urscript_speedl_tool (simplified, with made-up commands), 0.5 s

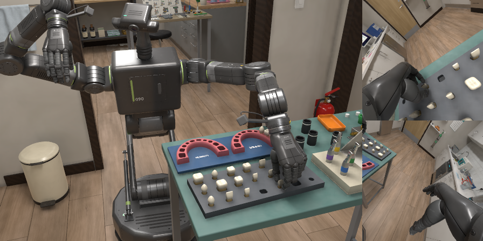R -373 330 971, 0 100 0, 15 0 -99, 96, tips 15 -12 123, 21 106 124, 4 106 125, -13 107 122, -28 104 102. L 256 578 702, 0 100 0, -30 0 95, 9, tips 15 -30 124, 15 -64 125, 7 -44 74, -10 -40 66, -21 -39 60. Base. Camera 617, -2 47 88, 100 4 0

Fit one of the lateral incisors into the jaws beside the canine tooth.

right: speedl(in_tool([-0.001, -0.001, 0.000, 0.00, 0.00, 0.00]), a=5)
right: rq_move(0)
right: set_thumb([0.000, 0.000, 0.000])
right: set_index([0.000, 0.000, 0.000])
right: set_middle([0.000, 0.000, 0.000])
right: set_ring([0.000, 0.000, 0.000])
right: set_little([0.000, 0.000, 0.000])
left: speedl(in_tool([-0.001, 0.000, 0.000, 0.00, 0.00, 0.00]), a=5)
left: rq_move(255)
left: set_thumb([0.000, -0.009, 0.000])
left: set_index([0.002, 0.014, 0.000])
left: set_middle([0.000, 0.000, 0.000])
left: set_ring([0.000, 0.000, 0.000])
left: set_little([0.000, 0.000, 0.000])
set_base([0.000, 0.000, 0.000])
